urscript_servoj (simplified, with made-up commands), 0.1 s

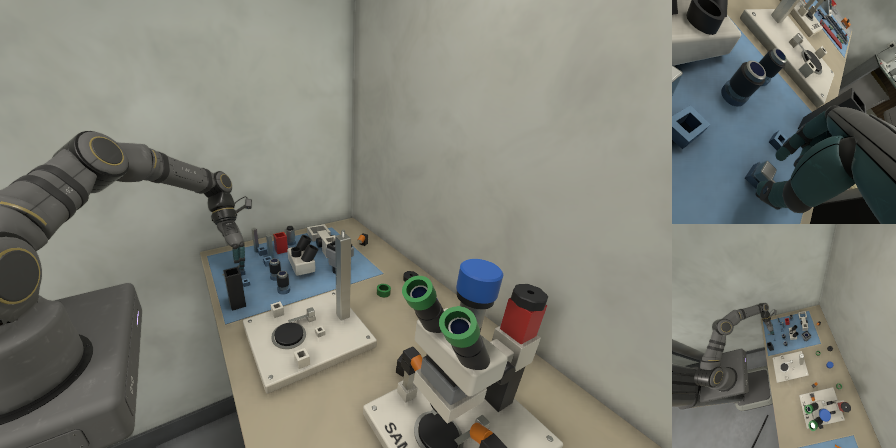R joints -69 69 -33 61 6 84 135, 396 309 819, 0 0 -100, 1 -100 0, 15, tips 13 20 104, 13 59 105, 6 36 62. Torso joints 551. Base. Camera 304 -458 1284, 40 80 -44, 89 -45 -1
servoj([-1.2077, 1.1979, -0.5686, 1.0575, 0.1085, 1.4684, 2.3573])
rq_move(206)
set_thumb([0.013, 0.020, 0.104])
set_index([0.013, 0.059, 0.105])
set_middle([0.006, 0.036, 0.062])
set_torso([0.551])
set_base([0.000, 0.000, 0.0000])

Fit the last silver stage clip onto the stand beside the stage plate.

servoj([-1.2026, 1.2207, -0.5623, 1.0515, 0.1131, 1.4509, 2.3627])
set_thumb([0.013, 0.019, 0.104])
set_base([0.000, 0.000, -0.0001])
